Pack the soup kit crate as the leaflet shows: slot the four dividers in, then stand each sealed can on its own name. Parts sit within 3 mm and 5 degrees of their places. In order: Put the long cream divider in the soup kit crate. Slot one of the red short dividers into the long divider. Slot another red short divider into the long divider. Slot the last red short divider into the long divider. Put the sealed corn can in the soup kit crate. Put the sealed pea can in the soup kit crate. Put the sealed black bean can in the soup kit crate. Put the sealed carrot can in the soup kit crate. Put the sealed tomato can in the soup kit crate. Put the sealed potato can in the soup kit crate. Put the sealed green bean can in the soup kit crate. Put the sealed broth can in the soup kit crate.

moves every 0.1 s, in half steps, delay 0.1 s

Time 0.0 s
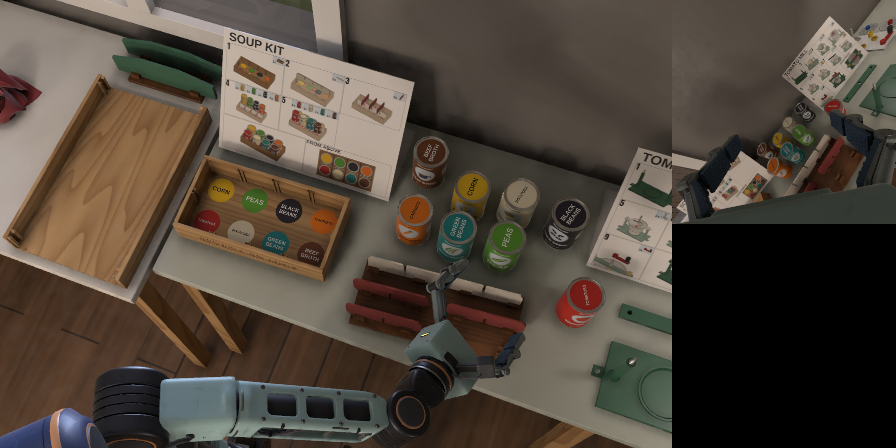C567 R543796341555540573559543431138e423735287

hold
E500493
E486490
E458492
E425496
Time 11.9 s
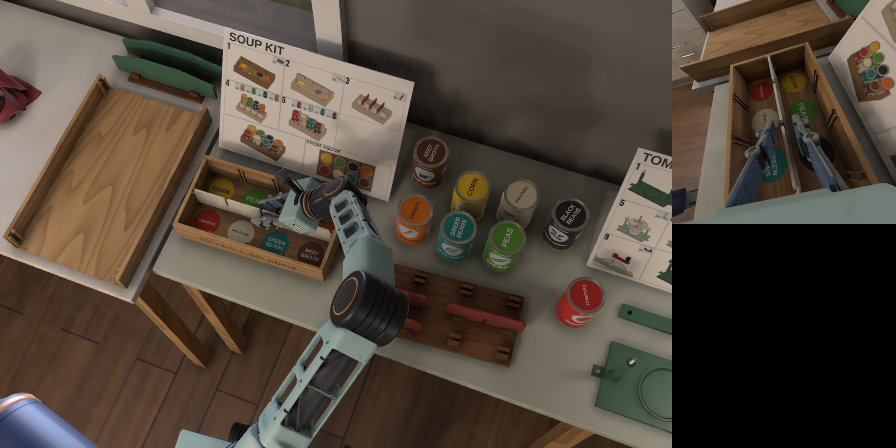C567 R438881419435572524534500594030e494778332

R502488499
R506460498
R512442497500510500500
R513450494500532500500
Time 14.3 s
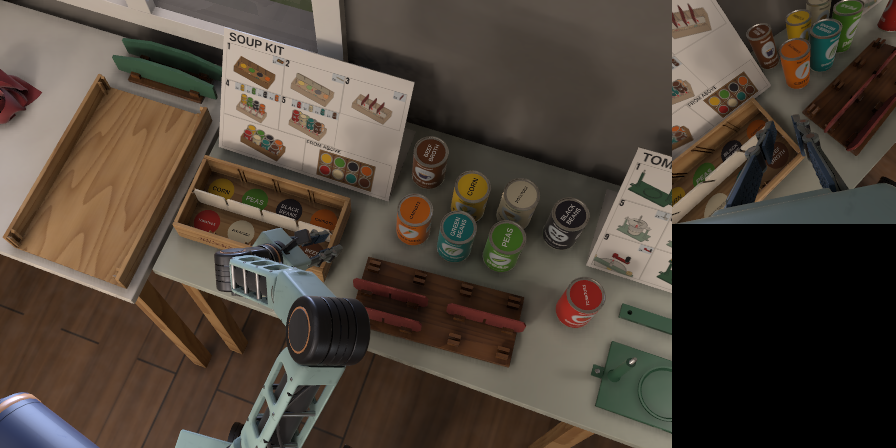C567 R474865392554573541560500420030e481753317

R534502472500558500500e491524537
R533500473499558498500e495524535
R534500472500560500500
R533500470500558500500
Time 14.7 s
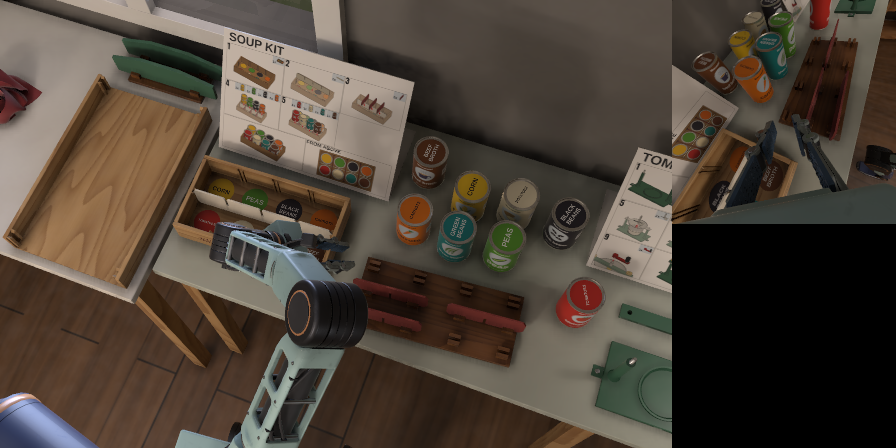C567 R482865385567573511515500401030e480759326

R533500470500558500500
R533500470500558500500
R526500475498548501500e512524518
R513498487497526499500
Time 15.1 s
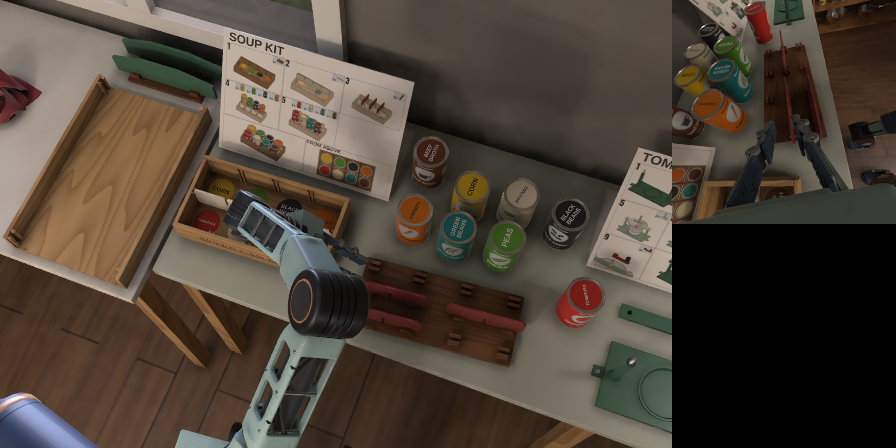C567 R488865379566573485478500403030e480762329

R505500497499508498500
R500500500
hold
R504508499
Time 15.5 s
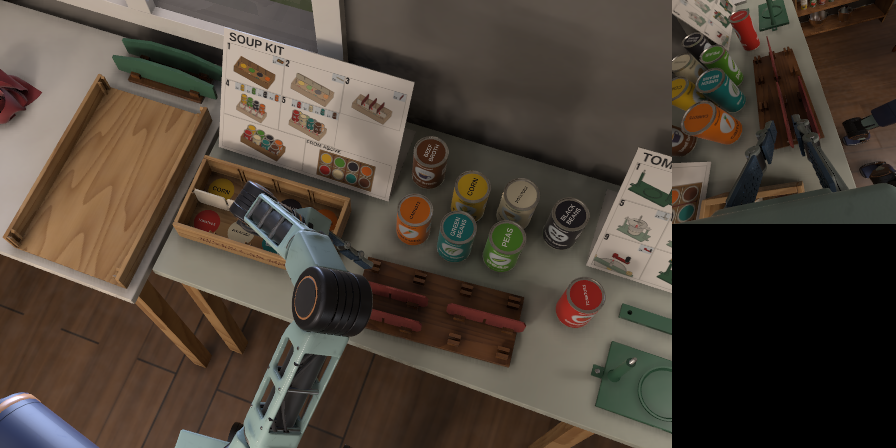C567 R489865378565573480471500404030e481764330

R513532494
R520552491
R525556490
R523550491e522526507
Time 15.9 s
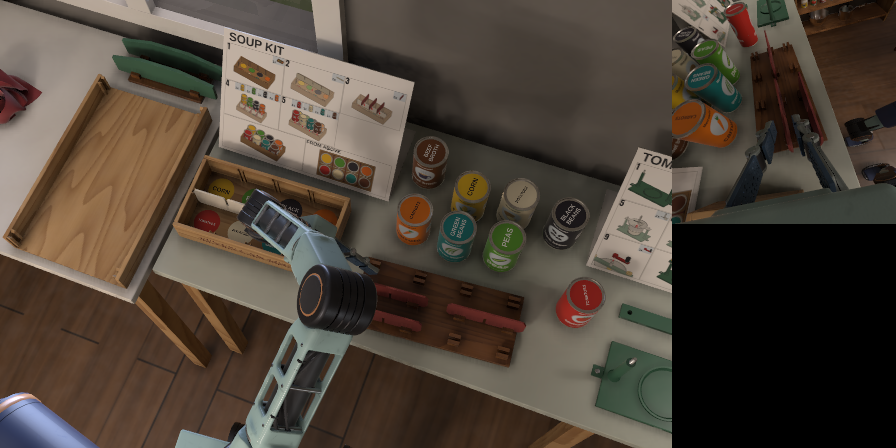C567 R493874377565573480471500404030e484768333

R520538494
R514524495501500502470
R506512498
hold
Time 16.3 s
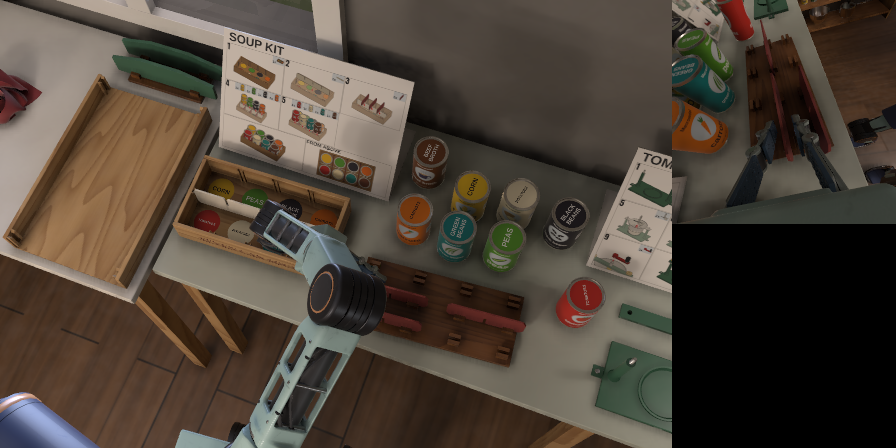C567 R496880376565573480471500404020e487772333

hold
hold
hold
R500488500
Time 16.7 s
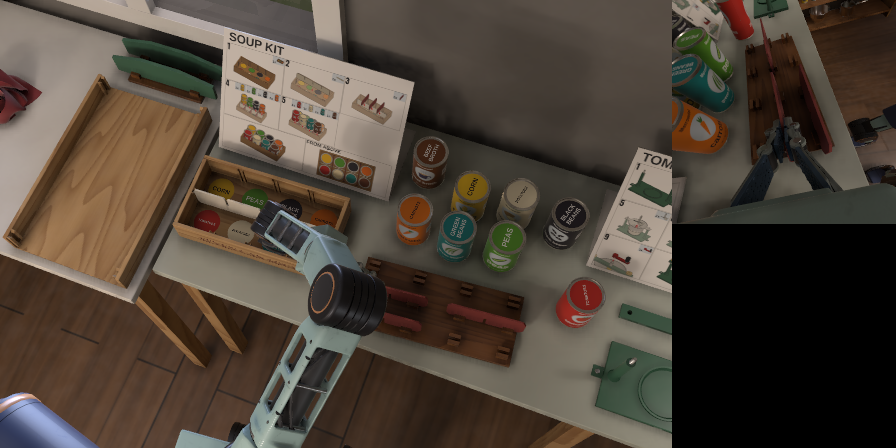C567 R496880376565573480471500404003e487771333

R500462500
R496438501500494500500
R483434504500478500500
R462440511499462498500e478452464
